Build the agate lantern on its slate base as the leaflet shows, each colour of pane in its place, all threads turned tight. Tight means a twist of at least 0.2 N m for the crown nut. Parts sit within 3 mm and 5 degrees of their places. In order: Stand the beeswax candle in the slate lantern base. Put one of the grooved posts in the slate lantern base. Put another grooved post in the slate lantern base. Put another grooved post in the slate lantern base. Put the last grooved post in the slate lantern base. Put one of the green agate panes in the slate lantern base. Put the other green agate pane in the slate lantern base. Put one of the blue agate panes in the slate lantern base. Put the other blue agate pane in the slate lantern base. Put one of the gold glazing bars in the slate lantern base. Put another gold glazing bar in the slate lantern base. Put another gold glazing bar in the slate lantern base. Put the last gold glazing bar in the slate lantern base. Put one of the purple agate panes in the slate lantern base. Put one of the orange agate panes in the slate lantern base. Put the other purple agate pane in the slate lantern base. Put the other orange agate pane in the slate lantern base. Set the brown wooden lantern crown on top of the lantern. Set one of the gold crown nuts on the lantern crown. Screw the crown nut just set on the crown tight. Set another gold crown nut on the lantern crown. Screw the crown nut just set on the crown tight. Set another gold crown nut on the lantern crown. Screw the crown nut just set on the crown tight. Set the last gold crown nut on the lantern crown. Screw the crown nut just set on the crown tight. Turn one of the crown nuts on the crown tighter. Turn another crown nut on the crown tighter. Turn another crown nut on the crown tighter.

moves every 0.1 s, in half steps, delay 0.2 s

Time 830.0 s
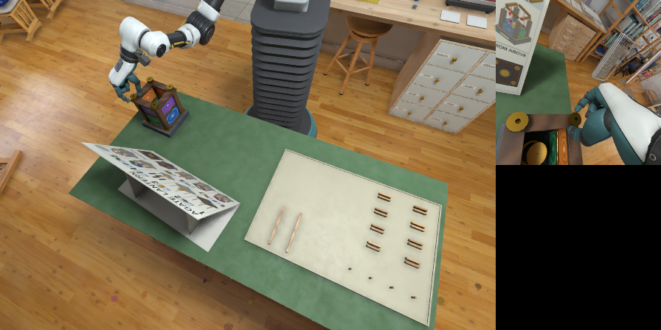C562 R387664410499600499416499445016t515525625i517569626m506543574r490539565l479539559e445650487

hold
R502486501
R502470501
R504460501
R504460501
R503472503
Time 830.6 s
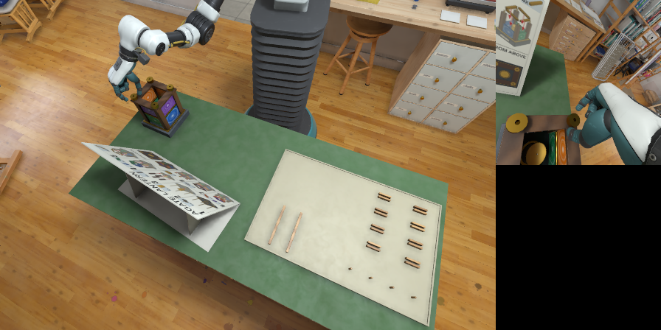C562 R387662410499600499416499445022t515521625i515572626m506543574r490540566l479539560e445649486

R501484502
hold
hold
hold
Rt500499500i500502500
